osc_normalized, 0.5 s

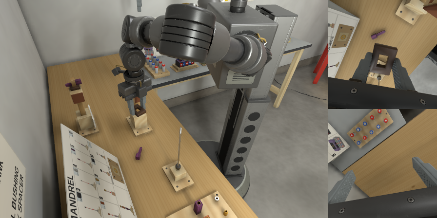R 472 -422 442, 0 0 -100, 0 100 0, 110. L 465 294 245, 0 0 -100, -78 -62 0, 39. Base. Camera 399 895 724, -4 -78 -63, -100 5 0

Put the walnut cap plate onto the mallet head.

[0.000, 0.000, 0.000, 0.000, 0.000, 0.000, -1.00, 0.093, -0.598, 0.372, -0.002, -0.003, -0.297, 0.47, 0.000, 0.000, 0.000]
